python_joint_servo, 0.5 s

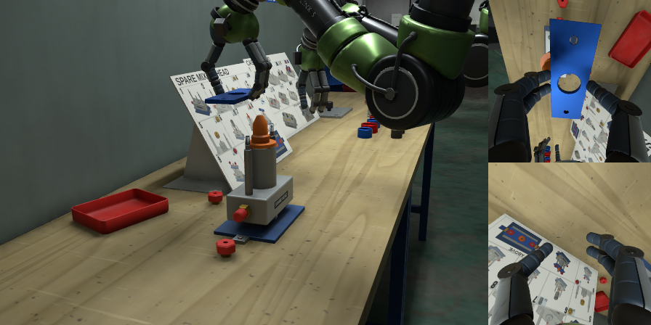R joints -11 16 99 -24 -83 -144, 602 -168 174, -1 0 -100, -87 49 1, 51, tips 0 -35 145, 12 33 147, -12 33 147. L joints -8 10 122 -17 -95 -160, 524 190 254, -1 0 -100, 94 33 -1, 51, tips 0 33 145, 12 -34 146, -12 -34 146. Torso joints 719. Base. Camera -89 862 365, 64 -72 -26, -75 -66 -3
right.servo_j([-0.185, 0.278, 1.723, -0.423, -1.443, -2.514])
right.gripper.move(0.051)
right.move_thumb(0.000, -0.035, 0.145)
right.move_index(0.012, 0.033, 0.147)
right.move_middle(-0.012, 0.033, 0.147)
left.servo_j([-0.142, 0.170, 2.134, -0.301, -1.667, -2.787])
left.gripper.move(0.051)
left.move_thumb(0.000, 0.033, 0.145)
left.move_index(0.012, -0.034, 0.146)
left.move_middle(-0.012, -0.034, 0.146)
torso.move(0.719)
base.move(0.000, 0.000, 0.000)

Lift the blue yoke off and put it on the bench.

right.servo_j([-0.186, 0.277, 1.724, -0.423, -1.444, -2.514])
right.move_thumb(0.000, -0.035, 0.146)
right.move_index(0.012, 0.034, 0.147)
right.move_middle(-0.012, 0.034, 0.147)
left.servo_j([-0.017, 0.152, 1.807, -0.289, -1.326, -2.717])
left.gripper.move(0.036)
left.move_thumb(0.000, 0.018, 0.142)
left.move_index(0.012, -0.020, 0.143)
left.move_middle(-0.012, -0.020, 0.144)
